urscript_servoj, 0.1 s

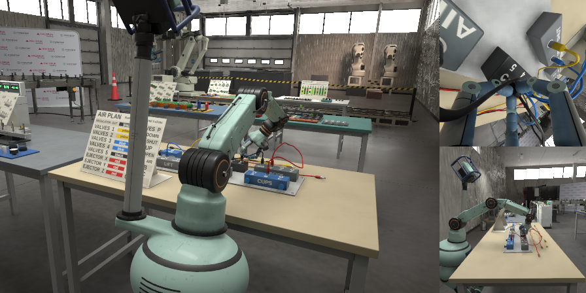R joints 4 47 57 36 85 -120, 573 108 83, -21 60 -77, -20 75 63, 9, tips 0 -9 129, 13 7 133, -13 5 133. Torso joints 218. Base. Camera -805 -393 510, 88 40 -25, 42 -91 3
servoj([0.0637, 0.8176, 1.0026, 0.6327, 1.4838, -2.0872])
rq_move(239)
set_thumb([0.000, -0.009, 0.129])
set_index([0.013, 0.007, 0.133])
set_middle([-0.013, 0.005, 0.133])
set_torso([0.218])
set_base([0.000, 0.000, 0.0000])

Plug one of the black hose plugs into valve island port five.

servoj([0.0634, 0.8204, 1.0022, 0.6316, 1.4823, -2.0875])
rq_move(255)
set_index([0.003, 0.002, 0.127])
set_middle([-0.004, 0.002, 0.128])
set_base([0.000, 0.000, -0.0001])
